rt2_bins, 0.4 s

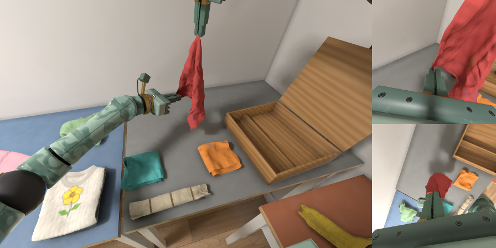R 607 -170 394, 18 -1 -98, -76 -64 -13, 2. L 646 -106 162, 41 -88 -25, -91 -42 0, 2. Base. Head -14 46. Camera 174 -20 503, 68 -17 -72, -25 -97 0

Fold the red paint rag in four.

0 128 124 127 136 132 148 250 126 139 146 154 138 118 255 128 128 128 128 128
